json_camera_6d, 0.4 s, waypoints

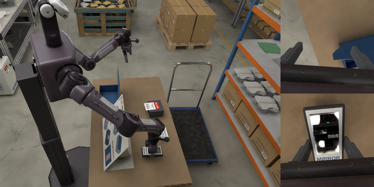R 72 383 1391, -6 72 69, 8 70 -71, 69. L -94 -295 1696, 9 74 67, -21 67 -71, 110. Base. Camera 1288, 6 -72 -69
{"right": {"position": [0.072, 0.383, 1.391], "rotation": [0.995, -0.009, 0.100, 0.078, 0.695, -0.715], "gripper": 0.069}, "left": {"position": [-0.094, -0.295, 1.696], "rotation": [0.973, 0.077, -0.219, -0.213, 0.668, -0.713], "gripper": 0.110}, "base": [0.000, 0.000, 0.000]}

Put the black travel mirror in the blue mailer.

{"right": {"position": [0.072, 0.306, 1.336], "rotation": [0.989, -0.136, 0.066, 0.144, 0.721, -0.678], "gripper": 0.061}, "left": {"position": [-0.094, -0.295, 1.696], "rotation": [0.973, 0.076, -0.219, -0.213, 0.668, -0.713], "gripper": 0.110}, "base": [0.000, 0.000, 0.000]}
